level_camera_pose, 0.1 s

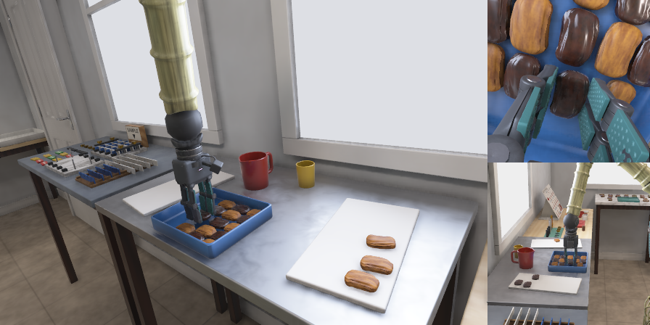R -156 354 710, 0 100 1, -68 1 -74, 35. Base. Camera 391, -4 32 95, 99 12 0
R461589427500600501432501426035 B500500500

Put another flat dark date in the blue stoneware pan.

R460590426500600501432501426034
